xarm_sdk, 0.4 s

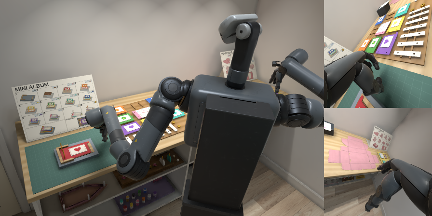R 538 -282 338, 0 0 -100, 100 0 0, 96, tips 17 -13 122, 29 106 123, 6 107 125, -18 107 121. L 178 550 58, -1 -1 -100, -99 -14 2, 12, tips 18 -26 108, 26 -65 109, 6 -44 75, -13 -40 67. Base. Camera -700 115 847, 84 15 -52, 21 -97 7
right.set_servo_cartesian([537.8, -282.0, 338.3, -180.0, -0.1, 90.0])
right.set_gripper_position(850)
right.move_thumb(16.8, -12.7, 121.9)
right.move_index(29.1, 106.0, 123.5)
right.move_middle(5.6, 107.0, 124.6)
right.move_ring(-18.0, 106.8, 121.1)
left.set_servo_cartesian([177.9, 549.7, 57.8, 179.1, -0.5, -82.2])
left.set_gripper_position(106)
left.move_thumb(17.6, -26.1, 107.5)
left.move_index(25.6, -65.2, 108.5)
left.move_middle(5.6, -43.9, 74.9)
left.move_ring(-13.1, -39.9, 66.8)
base.move(0.0, 0.0, 0.0)

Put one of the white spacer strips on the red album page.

right.set_servo_cartesian([538.0, -281.9, 338.2, -180.0, -0.1, 90.0])
left.set_servo_cartesian([218.9, 503.0, 49.6, 179.5, -0.5, -99.6])
left.move_thumb(17.5, -26.3, 107.5)
left.move_index(25.6, -65.8, 108.5)
left.move_middle(5.6, -44.0, 75.4)
left.move_ring(-13.1, -39.4, 66.6)
